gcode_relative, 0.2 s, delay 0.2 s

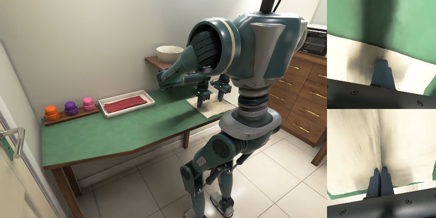R 319 -247 753, 0 0 -100, 100 -5 0, 2. L 326 -64 753, 1 1 -100, 100 -4 1, 0. Base. Camera -374 671 1374, 70 -46 -55, -54 -84 2

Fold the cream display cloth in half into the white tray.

T1 G91 G1 X0.0 Y0.0 Z0.0 A0.0 B0.0 C0.0 S5.0
T2 G91 G1 X0.3 Y0.6 Z3.2 A0.0 B0.0 C0.0 S2.6
